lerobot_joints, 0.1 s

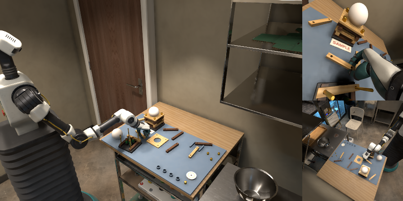R joints 25 9 78 6 -66 4, 581 -304 38, 0 0 -100, 100 -10 0, 12, tips 15 33 124, 24 60 125, 7 60 125, -10 40 62, -21 40 56. Torso joints 443. Base. Camera -103 -1313 983, 53 70 -48, 78 -62 -5
{"j1.pos": 24.9, "j2.pos": 8.6, "j3.pos": 78.5, "j4.pos": 5.5, "j5.pos": -66.2, "j6.pos": 3.9, "grip.pos": 12, "thumb_x.pos": 14.8, "thumb_y.pos": 33.2, "thumb_z.pos": 124.0, "index_x.pos": 24.0, "index_y.pos": 59.6, "index_z.pos": 125.4, "middle_x.pos": 6.6, "middle_y.pos": 60.3, "middle_z.pos": 124.9, "ring_x.pos": -9.7, "ring_y.pos": 39.9, "ring_z.pos": 62.4, "little_x.pos": -21.3, "little_y.pos": 39.7, "little_z.pos": 56.2, "t1.pos": 442.6, "forward.pos": 0.0, "left.pos": 0.0, "turn_left.pos": 0.0}

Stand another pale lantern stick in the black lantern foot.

{"j1.pos": 26.4, "j2.pos": 9.7, "j3.pos": 85.7, "j4.pos": 6.6, "j5.pos": -74.9, "j6.pos": 4.0, "grip.pos": 0, "thumb_x.pos": 15.9, "thumb_y.pos": 42.9, "thumb_z.pos": 121.0, "index_x.pos": 23.1, "index_y.pos": 54.2, "index_z.pos": 123.8, "middle_x.pos": 6.0, "middle_y.pos": 55.7, "middle_z.pos": 123.0, "ring_x.pos": -9.7, "ring_y.pos": 39.9, "ring_z.pos": 59.7, "little_x.pos": -20.3, "little_y.pos": 40.6, "little_z.pos": 54.5, "t1.pos": 442.6, "forward.pos": 0.1, "left.pos": 0.0, "turn_left.pos": 0.0}
